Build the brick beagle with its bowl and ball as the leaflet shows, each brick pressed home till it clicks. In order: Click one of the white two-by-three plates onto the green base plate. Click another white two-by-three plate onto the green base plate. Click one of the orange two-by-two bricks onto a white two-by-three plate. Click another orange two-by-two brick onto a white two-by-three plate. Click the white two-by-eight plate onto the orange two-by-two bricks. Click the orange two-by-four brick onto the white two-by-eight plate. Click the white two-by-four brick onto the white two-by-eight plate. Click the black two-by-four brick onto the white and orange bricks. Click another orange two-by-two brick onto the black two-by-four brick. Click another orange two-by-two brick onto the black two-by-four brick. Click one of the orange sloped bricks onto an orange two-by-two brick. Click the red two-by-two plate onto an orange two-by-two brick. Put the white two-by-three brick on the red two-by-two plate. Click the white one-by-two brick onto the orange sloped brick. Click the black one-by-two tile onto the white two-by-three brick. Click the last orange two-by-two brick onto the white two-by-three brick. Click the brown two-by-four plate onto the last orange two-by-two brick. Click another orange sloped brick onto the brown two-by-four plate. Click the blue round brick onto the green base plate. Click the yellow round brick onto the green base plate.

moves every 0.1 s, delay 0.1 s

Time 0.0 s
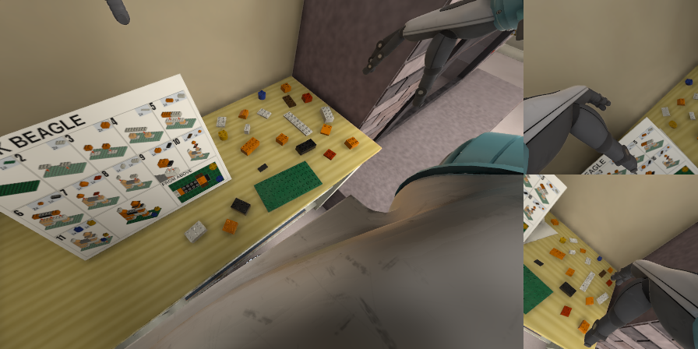C562 R563550330500600500447500585096t515488623i521606624m504606625e619555287 L450518327500600500553500415096t515512623i521394624m504394625e415493255

hold
R497500501500499500500
R491500503500498500500
R481500508500495500500
R470500513500492500500
R461500516500489500500
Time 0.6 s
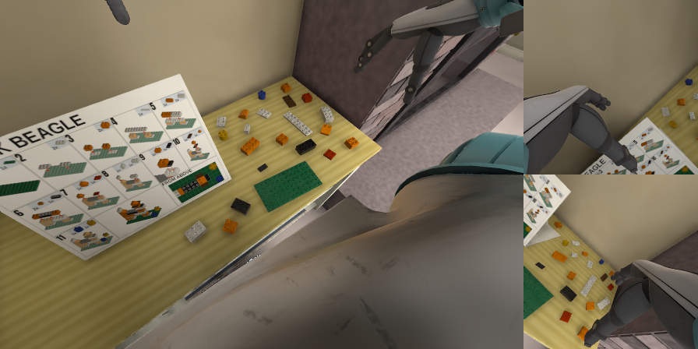C562 R557550333500600500443500582096t515488623i521606624m504606625e619552289 L450518327500600500553500415096t515512623i521394624m504394625e415493255

R454500518500487500500
R456500518500488501500
R462500516501490501500
R472500511501492501500
R482500507500495500500
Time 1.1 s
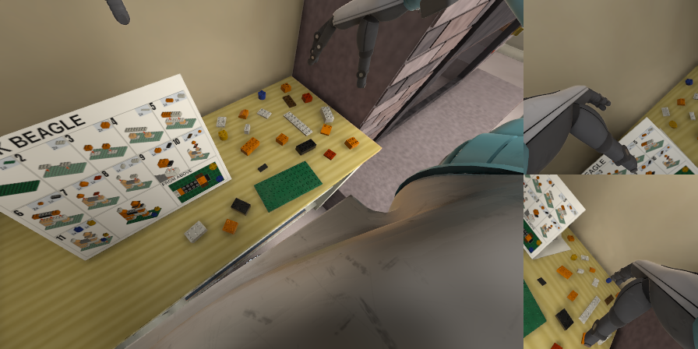C562 R535550342501600500426500568096t515488623i521606624m504606625e615532304 L450518327500600500553500415096t515512623i521394624m504394625e415493255

R491500504
R496500501501499501500
R499500500
hold
hold
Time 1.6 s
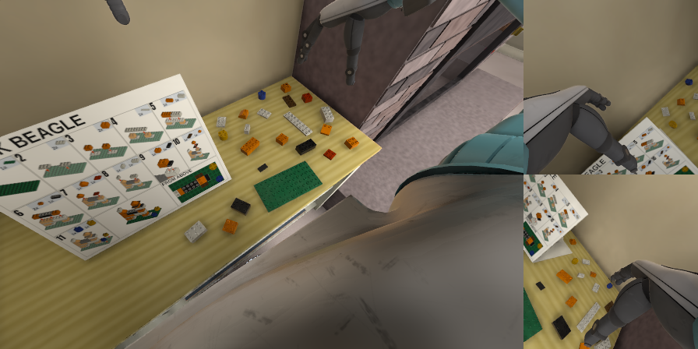C562 R532551343500600500425500566096t515488623i521606624m504606625e614530306 L450518327500600500553500415096t515512623i521394624m504394625e415493255

Rm500498500
Ri498500500m500481499
Ri496500500m500456485
Ri495500500m501444462
Rm502458456
Ri498500500m502481468
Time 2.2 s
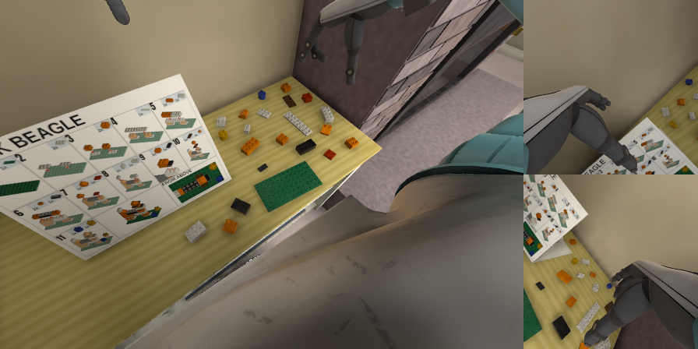C562 R532550343500600500425500566074t515488623i517605624m505548592e614530306 L450518327500600500553500415096t515512623i521394624m504394625e415493255

hold
Rm501498493
Rm500500495
hold
hold
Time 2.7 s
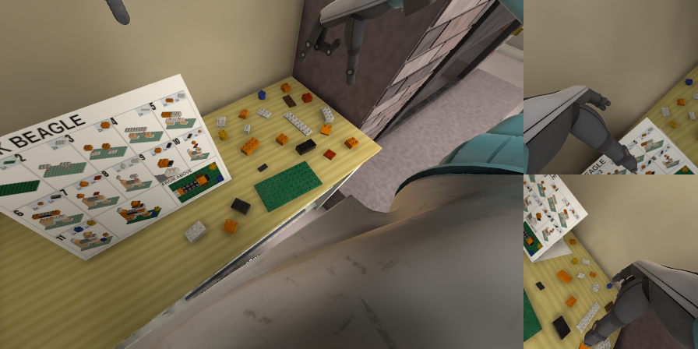C562 R532550343500600500425500566072t515488623i516605624m506543575e614530306 L450518327500600500553500415096t515512623i521394624m504394625e415493255

hold
Re498504502 Le499500500
hold
Re498506503 Le499500500
hold
R500499500500500500500e497506503 Le500500500
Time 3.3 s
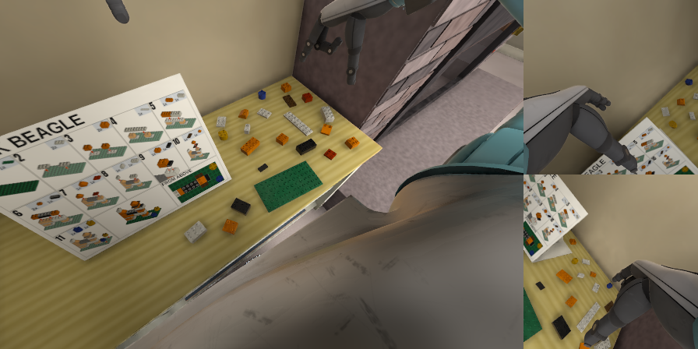C562 R532550343500600500425500566072t515488623i516605624m506544574e614531306 L450518327500600500553500415096t515512623i521394624m504394625e415492255

Re497510504
R500500501e495510505
Re495512505
Re491517508
Re488523510
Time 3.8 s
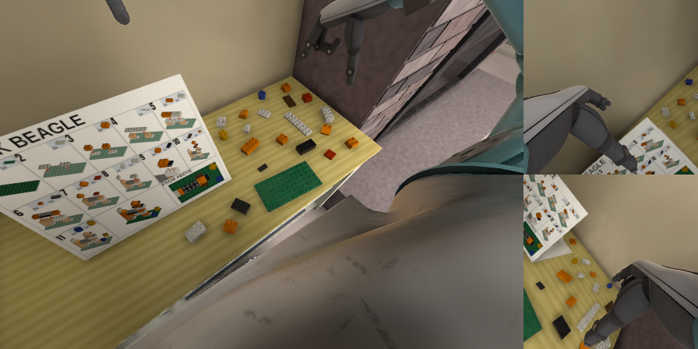C562 R532551343500600500425500566072t515488623i516605624m506544574e612537309 L450518327500600500553500415096t515512623i521394624m504394625e415493255

Re484526512
Re480529513
Re475530514
Re472530514
Re472525513
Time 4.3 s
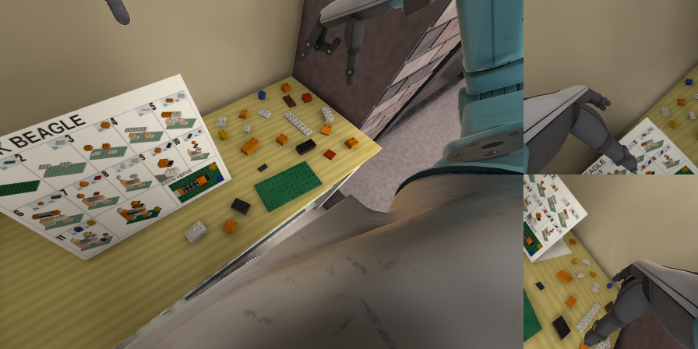C562 R532551343500600500425500566072t515488623i516605624m506544574e602551315 L450518327500600500553500415096t515512623i521394624m504394625e415493255

R500500500
hold
hold
hold
hold
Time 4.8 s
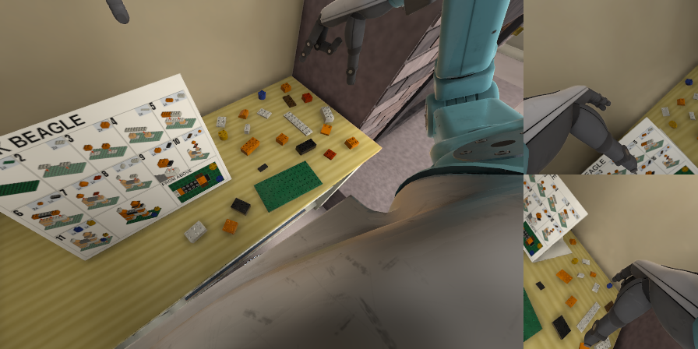C562 R532550343500600500425500566072t515488623i516605624m506544574e595558318 L450518327500600500553500415096t515512623i521394624m504394625e415492255

R496503501500499500500t500504501i499496501
R491507503500497500500t500510501i499491501e501499499
R482514508500495500500t500511501i500489501e505495499
R474521511500493500500t500512500i500487497e504493500
R465528514500491500500t500511495i500487490e490503506
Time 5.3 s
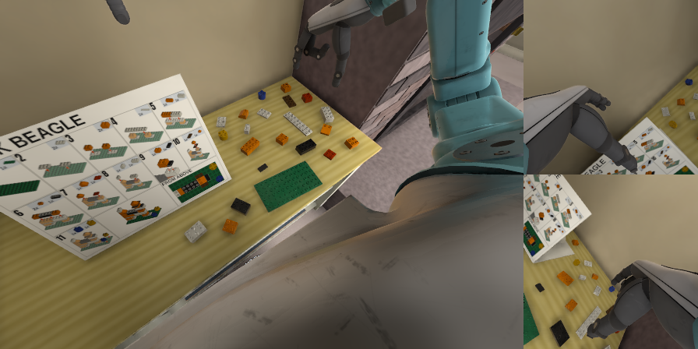C562 R525556346501600500420501561054t515499624i515592625m506544574e596556318 L450518327500600500553500415096t515512623i521394624m504394625e415492255

R459534517500489501500t500512488i501487484e475516509
R455537519500488501500t501512483i501491485
R454537519501487501500t500506489i500497492
R454536518501487501500t500504493i500499497
R454537518501487501500t499503499i500498500m500500499
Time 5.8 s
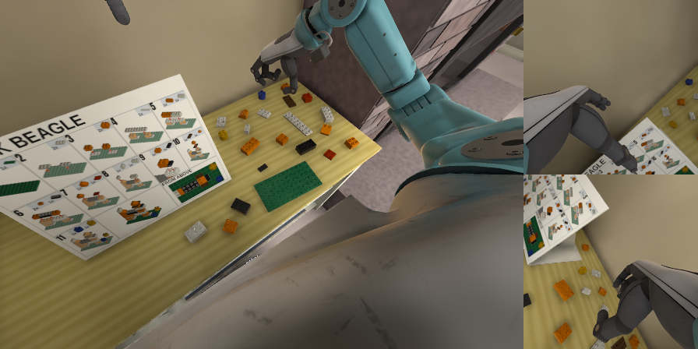C562 R502575355500600499409501542032t516515609i516579608m506544574e579566323 L450518327500600500553500415096t515512623i521394624m504394625e415493255

R453537519501488500500t500501498i500499500m500499500
R453537519501488500500
R453537518500487501500
R454537518500487501500
R455536518501488501500m500501500
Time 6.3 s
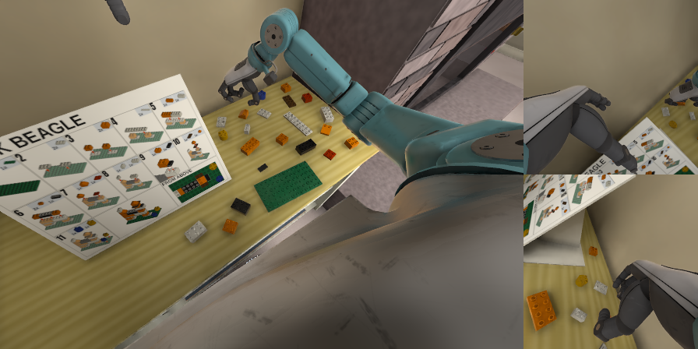C562 R480594364501600499402501522030t516516607i516577608m506543574e562571326 L450518327500600500553500415096t515512623i521394624m504394625e415493255

R458534517501489501500
R464530514501490500500
R471526511501492500500
R482521507
R492517503501498501500
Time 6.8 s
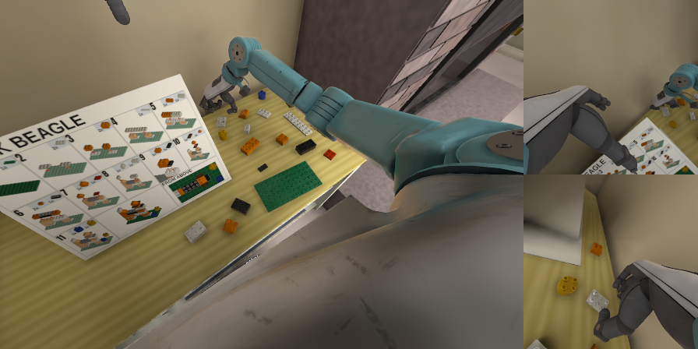C562 R461610372501600499400501504030t516516607i516577608m506544574e539568326 L450518327500600500553500415096t515512623i521394624m504394625e415493255

R498510501
R499505500
hold
hold
R500500500
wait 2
R499507499t500501500i500499500
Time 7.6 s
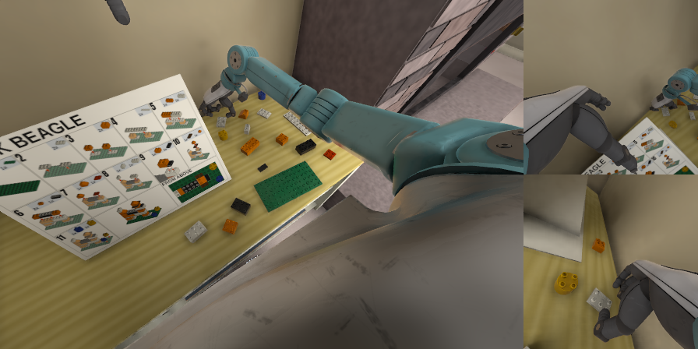C562 R460614372500600500400500503030t516516607i516577608m506544574e535568326 L450518327500600500553500415096t515512623i521394624m504394625e415493255

R498513499t500505499i501495498m500500498
R498514499500499500500t500501500i500498500m500499500
R499511500t501506499i501494499m500500498
R500508500t500499500i500501501m500500501
R500506500t500499500
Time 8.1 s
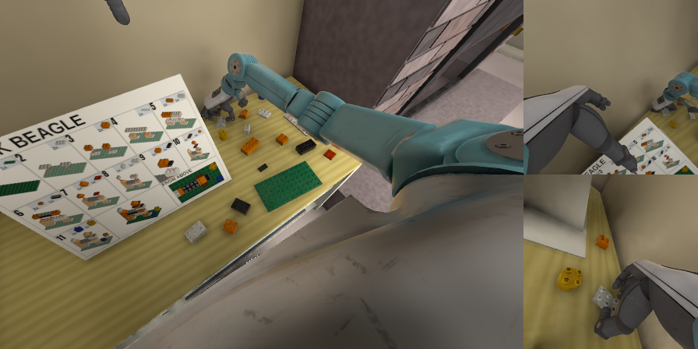C562 R459619372500600500400500502025t516519606i516574607m506543574e534569324 L450518327500600500553500415096t515512623i521394624m504394625e415493255

R500504500t500498500
R500503500
R500502500
hold
hold
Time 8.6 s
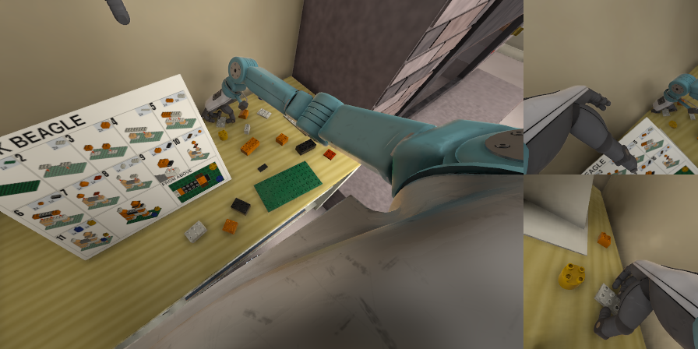C562 R459621372500600500400500502026t516518606i517575607m506544574e533570324 L450518327500600500553500415096t515512623i521394624m504394625e415493255

Rt500504500i500495500
R500502499
hold
Rt501502500i501496501
Rt501502500i501496501
Rt501500500i500496501
Rt499496500i500495500
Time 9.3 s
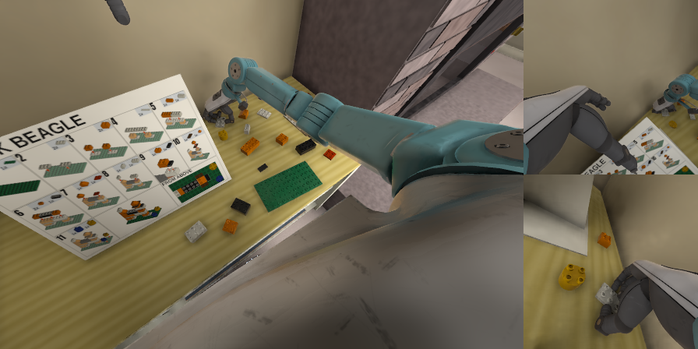C562 R459621372500600500400500503018t517523606i517568607m506544574e533570324 L450518327500600500553500415096t515512623i521394624m504394625e415493255

Rt500502499i500498499
Rt500509498i501494498m500500497
Rt501516496i502491496
Rt501514496i502489495m500500497
Rt501515495i502486494m500500497
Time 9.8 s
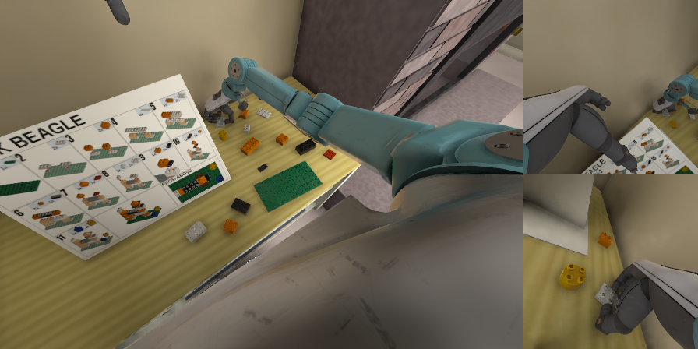C562 R459621372500600500400500503016t517524606i518566607m506544572e533570324 L450518327500600500553500415096t515512623i521394624m504394625e415493255

Rm500500497
Rm500500497
Rm500500497
R500501501
R500499501m500500497
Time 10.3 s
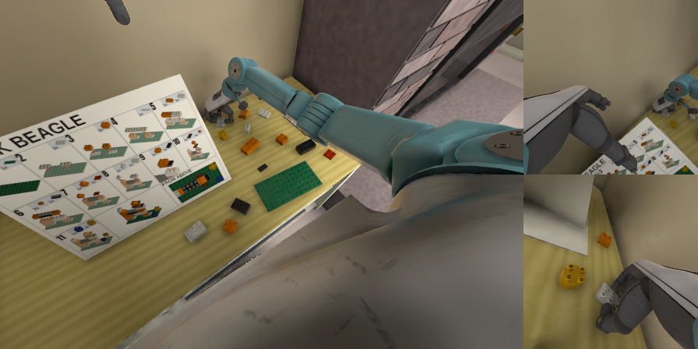C562 R459621372500600500400500502016t517525607i517567608m506544567e533570324 L450518327500600500553500415096t515512623i521394624m504394625e415493255

R500496500
R501489499500499500500m500500497
R503480498500498500500
R510476493500492500500
R520478485500484500500m500501499
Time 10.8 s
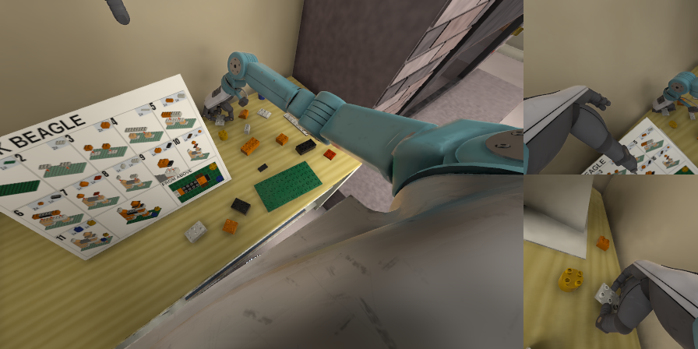C562 R460616372500600500400500501016t517525607i517566608m506544564e535569325 L450518327500600500553500415096t515512623i521394624m504394625e415493255

R529484478500477500500
R534491474499473500500
R536496472499471500500
R537500471499470500500
R537501471499470500500
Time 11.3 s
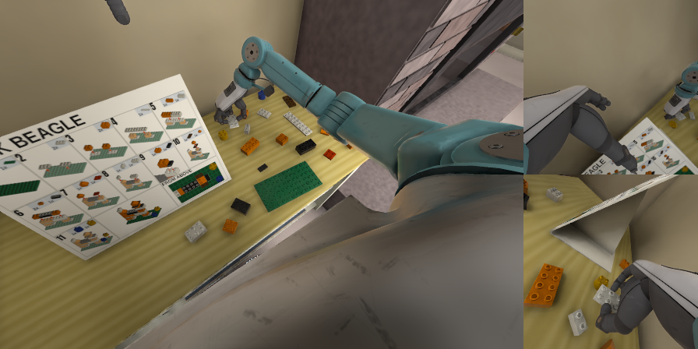C562 R475609360500600501408500461016t517525607i517566608m506545563e548571326 L450518327500600500553500415096t515512623i521394624m504394625e415493255

R537501472499470499500
R537501472499470499500
R537501472499470500500
R536500472499470500500e527492502
R536501472499470499500e530484505
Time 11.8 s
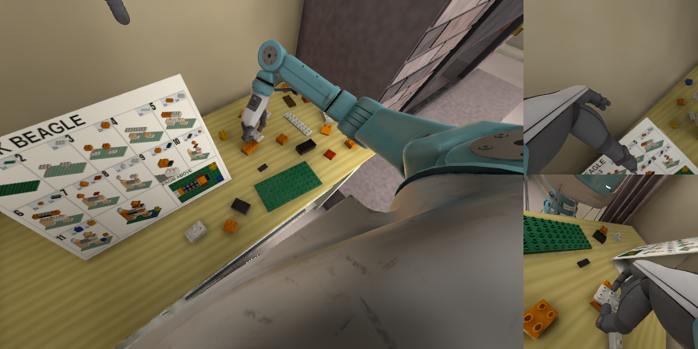C562 R495609345500600501442500418016t517525607i517566608m506545563e560573324 L450518327500600500553500415096t515512623i521394624m504394625e415493255

R537501472500470499500e529482504
R537501471499470500500e528480503
R537500471499470500500e526480502
R537501472499471499500e524481501
R536501473499471499500e521485499
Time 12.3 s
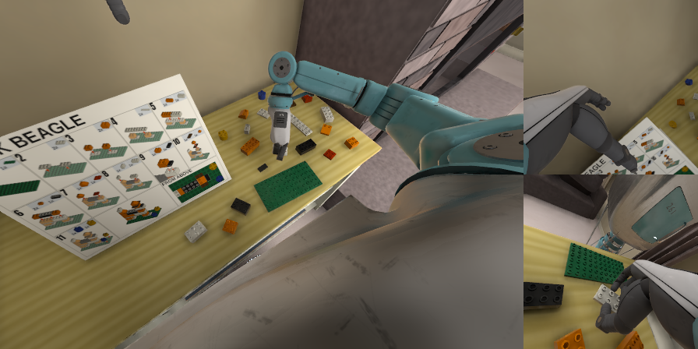C562 R515609330500600501494501400016t517525607i517566608m506545563e576563326 L450518327500600500553500415096t515512623i521394624m504394625e415493255

R535501473499472500500e520486497
R531502476499475500500e517487497
R526504480499479500500
R518508486499485499500
R509513493500492499500
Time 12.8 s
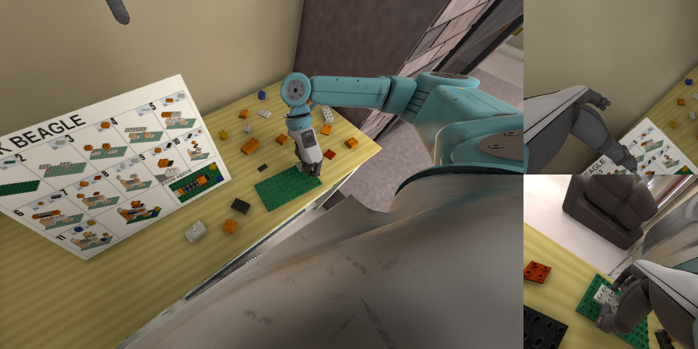C562 R532610316499600500541501409016t517525607i517566608m506545563e586556325 L450518327500600500553500415096t515512623i521394624m504394625e415493255

R503512498
R501508499
hold
R500501500
hold
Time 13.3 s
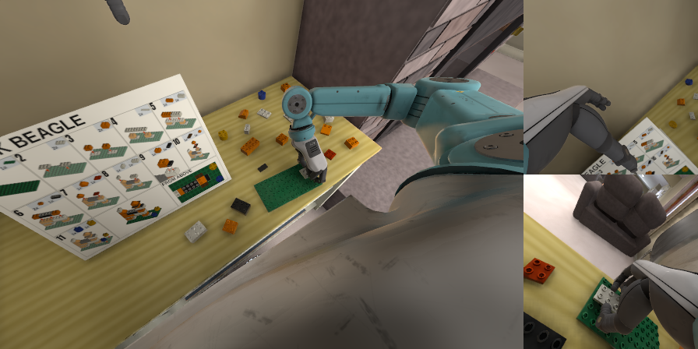C562 R535615314500600500547500412016t517525607i517566608m506545563e587558324 L450518327500600500553500415096t515512623i521394624m504394625e415493255

hold
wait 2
R499499501503500497500
R499498502506499494500t501515493e491498506
R499498502508499492500e488495509
R499499502507499492500e487494509
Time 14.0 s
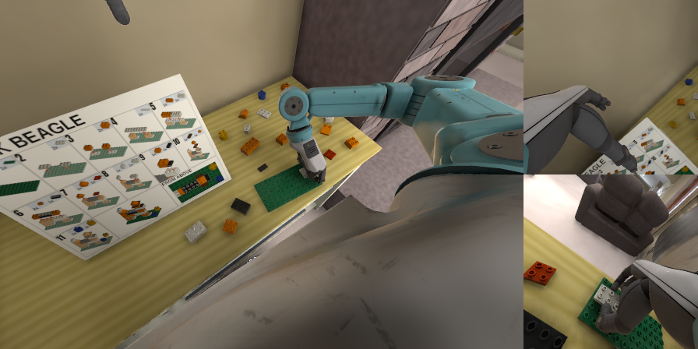C562 R535615315506600506548503412016t517525607i517567608m506545563e585557325 L450518327500600500553500415096t515512623i521394624m504394625e415492255

R500501501504500495500
R500502500e497496503
R500502500
R500501501
R500501500
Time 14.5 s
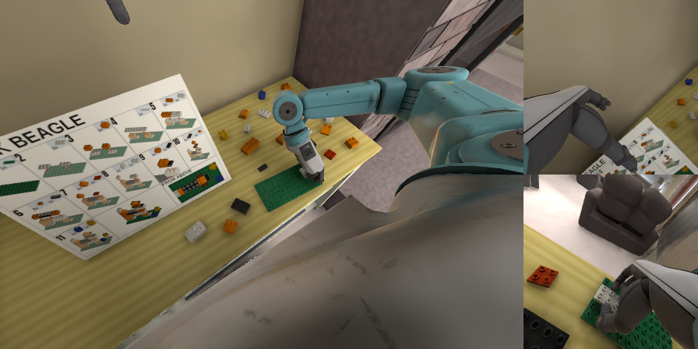C562 R535615316512599511548504413016t517525607i517567608m506545563e582555327 L450518327500600500553500415096t515512623i521394624m504394625e415492255

hold
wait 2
R500501501
R500502501
R500502500
R500502499
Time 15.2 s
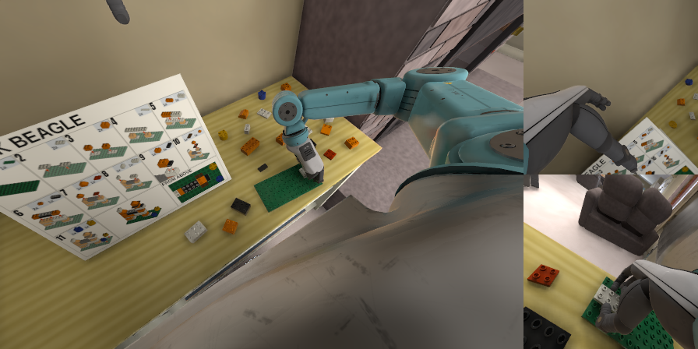C562 R535616316512599511548504412016t517525607i517567608m506545563e582555327 L450518327500600500553500415096t515512623i521394624m504394625e415492255

R500502498
R500503498
R501502500500499500500
R501501501
R500501501
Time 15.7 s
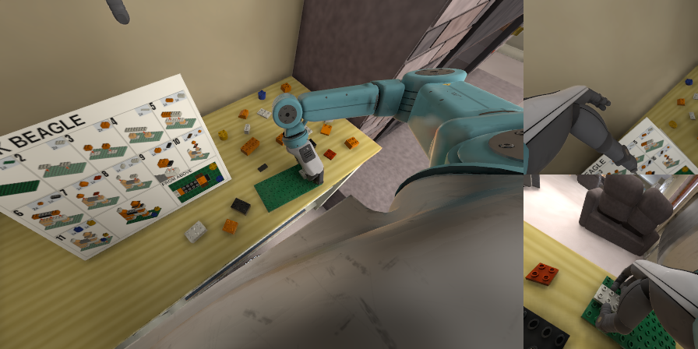C562 R535617315512599511549504413016t517525607i517567608m506545563e582556327 L450518327500600500553500415096t515512623i521394624m504394625e415492255

R499501500500502500500
R499501499
R500502499500500500500
hold
hold
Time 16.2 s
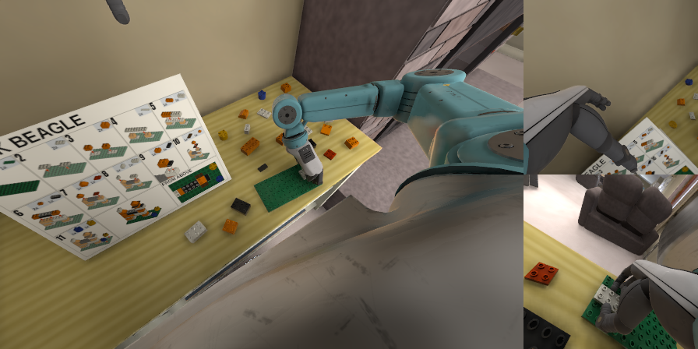C562 R535618315512599511548504412016t517525607i517567608m506545563e582556327 L450518327500600500553500415096t515512623i521394624m504394625e415492255

hold
R500499500t500508497i501493497
Rt499500500i500499500
R500499500t500499500i500501500
R500498500499500501500t500498500i500502500
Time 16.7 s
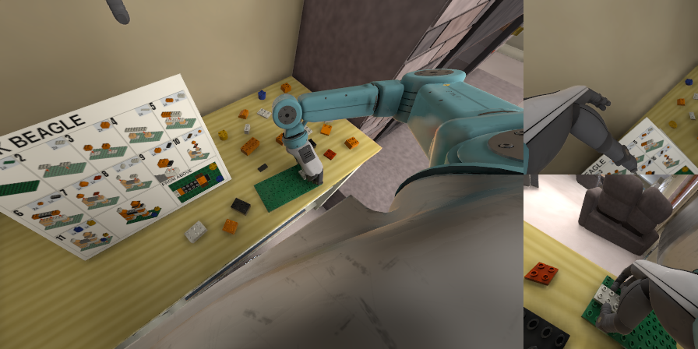C562 R535617315512599511548504412016t517525607i517567608m506545563e582556327 L450518327500600500553500415096t515512623i521394624m504394625e415492255

R500495502494499507500t500497500i500503500
R500494503489499512500i499504500m500499504
R500496502492500509500t500499499m500500506
R499498501497500503500t500501499m500500506
Rm500500506
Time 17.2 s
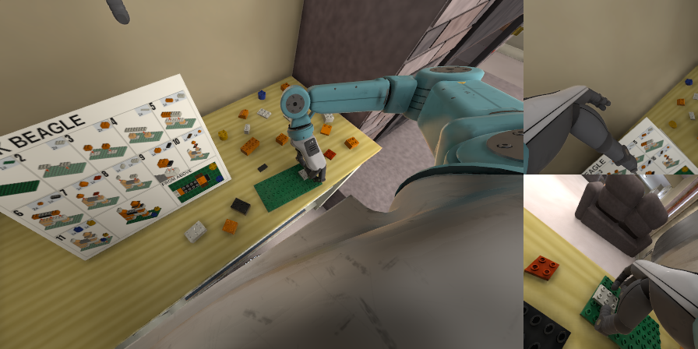C562 R534615316500600501548501413021t517522607i517571608m506544567e586554326 L450518327500600500553500415096t515512623i521394624m504394625e415492255

R500500500500500500500m500499505
Rt500503500i500497500m500499505
Rt501505500i501494500
R500499500
Ri501494500
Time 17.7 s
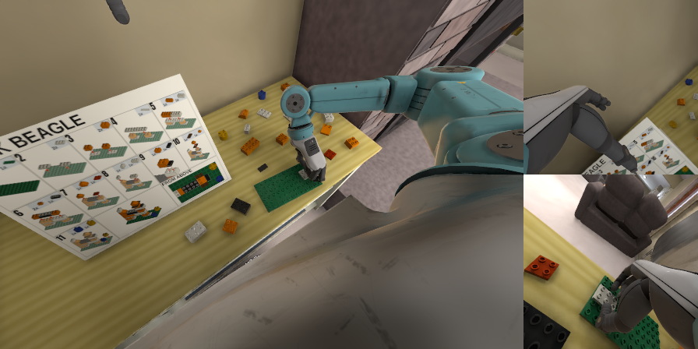C562 R534615316500600500549500413015t517526607i517567608m506543574e586554326 L450518327500600500553500415096t515512623i521394624m504394625e415492255

R500500500i501494500
R500501500t500501500i501494500
Rt500502500i501494500
R500502500t500504500i500494500
Rt500504500i500494500
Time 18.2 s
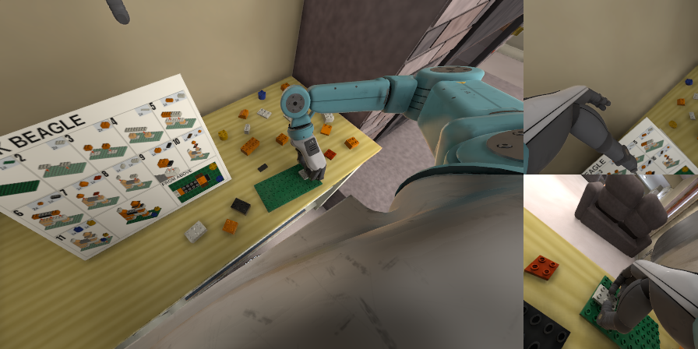C562 R534615316500600500549500413007t518529607i519559608m506543574e586554326 L450518327500600500553500415096t515512623i521394624m504394625e415492255

R500502500t500504500i500494500
R500504500t500504500i501495500
R500508500t500504500
R500512500t500504500i500498500
R500515501t500503500
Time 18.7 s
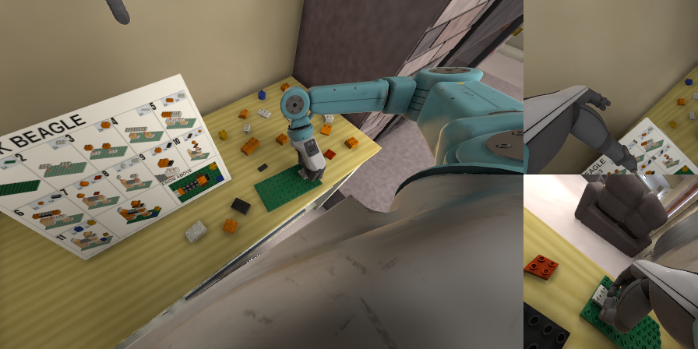C562 R534616316500600500549500413000t518535606i520551606m506543574e586554326 L450518327500600500553500415096t515512623i521394624m504394625e415493255

R500518501t500503501
R500517501
hold
R500510500t500502503
R500504500i499504504
R500501500
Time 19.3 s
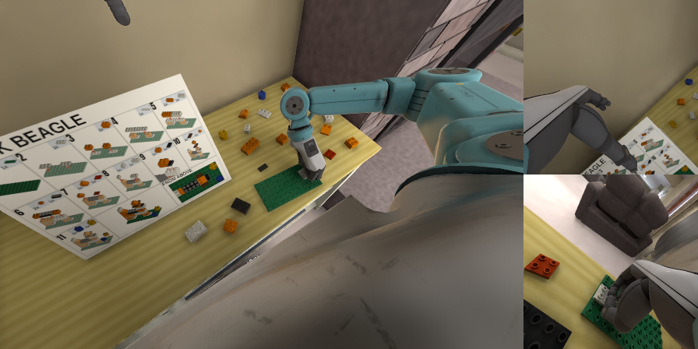C562 R534616316500600501549501413000t517539604i520550605m506543574e586555326 L450518327500600500553500415096t515512623i521394624m504394625e415493255

R500500499t500502502
R500500499t500503501
Rt501500500i500501501
Rt501502499i500498500m500500498
Rt501504497i500495498m500500497
Rt501506496i501494497m500500497
R500503500t502510494i502491495m500500497
R500505500t502512492i502489493m500500497
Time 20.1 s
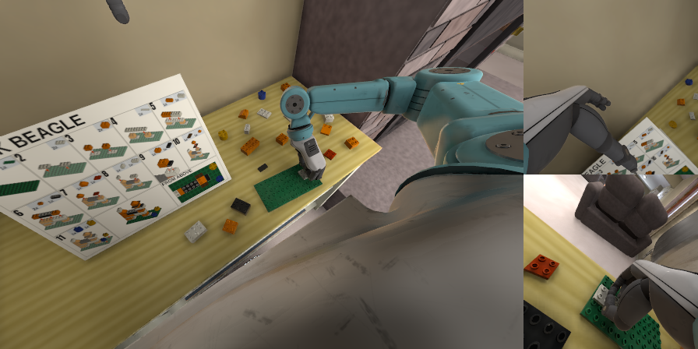C562 R534616316500600500549500413000t518541605i519552606m506543572e586554326 L450518327500600500553500415096t515512623i521394624m504394625e415492255

R501505500m500500497
Rt502512493m500500497
R502504501m500500497
R503505501m500500497
R502508501m500500497
R501511500m500500497
R501515500m500501498
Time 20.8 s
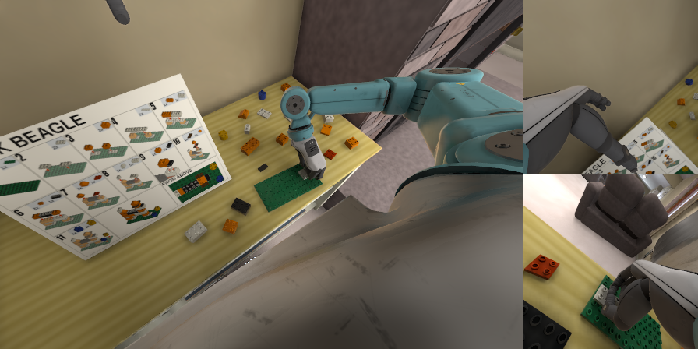C562 R534616316500600500548500413000t518541605i520551606m506544566e586555326 L450518327500600500553500415096t515512623i521394624m504394625e415493255

R501519501m500501498
R501519501
R500501501i501489496m500501499
hold
R500503501
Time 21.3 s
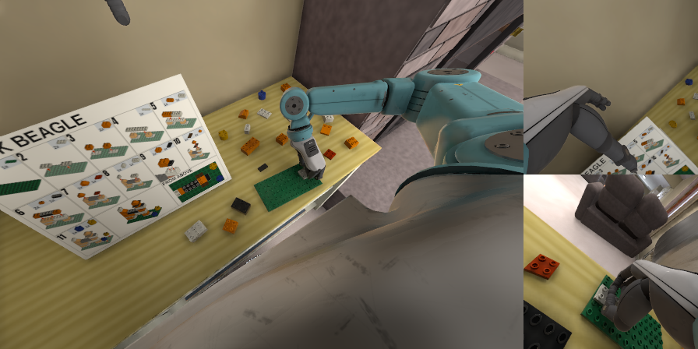C562 R534616316501600500549500413000t518541604i520551605m506545563e586555326 L450518327500600500553500415096t515512623i521394624m504394625e415493255

R500503500500500500500
hold
hold
R500501500
Ri502490494
R501501500
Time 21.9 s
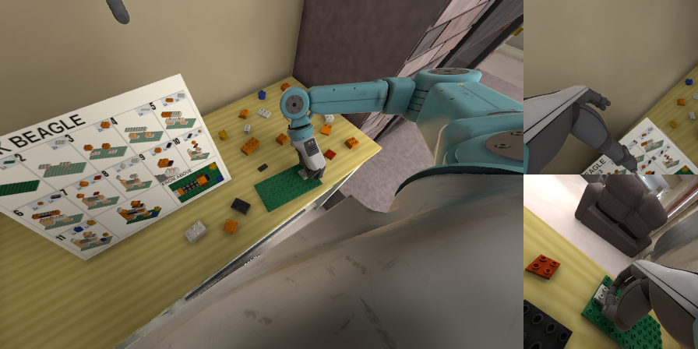C562 R534616316501600500549500413000t518541605i520551606m506545562e586555326 L450518327500600500553500415096t515512623i521394624m504394625e415492255

R501502499i502489494
R501504499500500501500t502513493
R502504498
R504504498
R504505497i502489493
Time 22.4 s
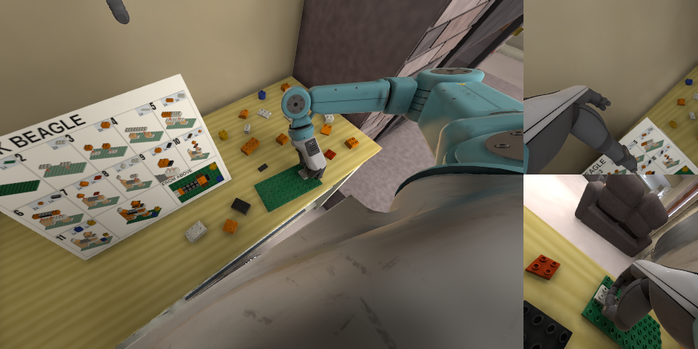C562 R534616316499600500548501413000t517541605i519551606m506545562e587554325 L450518327500600500553500415096t515512623i521394624m504394625e415492255

R504505497t502513492
R502508498
R501512500
R500517500t501510495i501492496
R501520500t501508497i501494498m500499502
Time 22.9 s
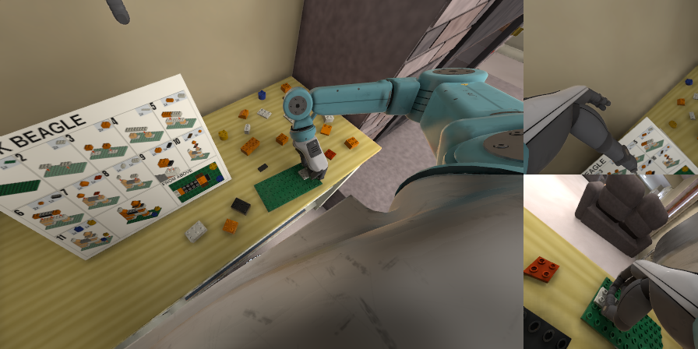C562 R535617315500600500549500413000t518541605i520551606m506545562e588554325 L450518327500600500553500415096t515512623i521394624m504394625e415493255

R501521500t501506499i500495500m500499503
R501501502t501507499i500495500
Ri499495500m500500502
Rt501508497i500494498
Rt501509496i501493497
